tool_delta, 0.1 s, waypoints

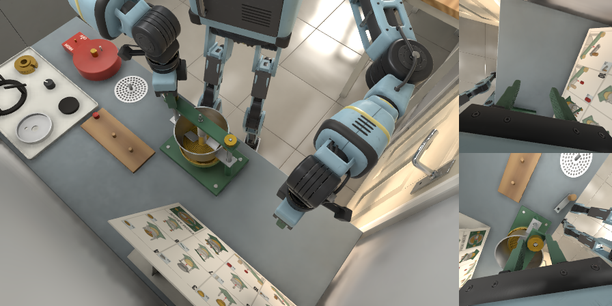R -123 665 473, 1 100 0, -4 0 100, 40. L 163 731 197, 0 100 0, -65 0 -76, 60. Base. Camera 884, 3 90 43, 100 -3 0

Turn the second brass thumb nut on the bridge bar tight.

R500500500500500473500 L499500499500500500500 B500500500
